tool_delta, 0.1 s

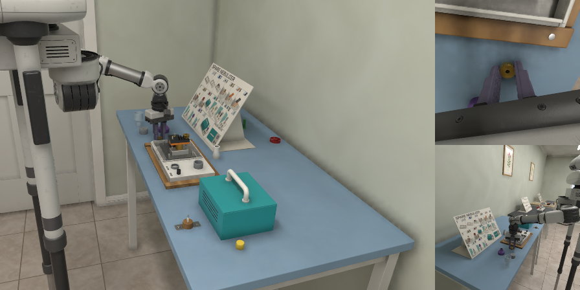R -199 631 1459, 0 100 1, -76 0 -65, 22. Base. Camera 1490, 3 41 91, 100 -7 0

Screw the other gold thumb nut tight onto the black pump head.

R500500498500500500479 B500500500
